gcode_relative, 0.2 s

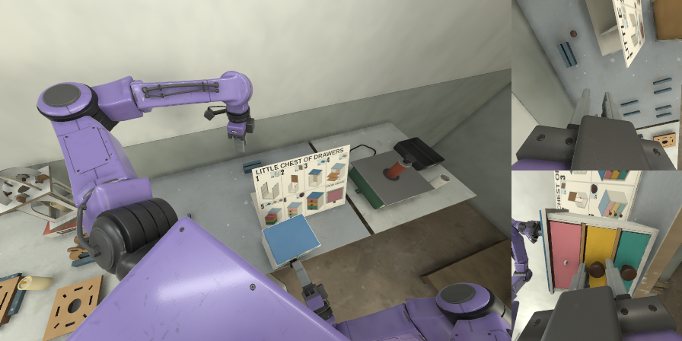R 257 -40 86, 56 83 0, 26 -18 -95, 31. L 438 320 326, 1 0 -100, -93 -37 -1, 24. Base. Camera 110 40 772, 48 32 -81, 55 -83 0

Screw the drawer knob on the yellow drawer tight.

T1 G91 G1 X0.4 Y0.0 Z0.1 A2.0 B2.7 C0.0 S31.0
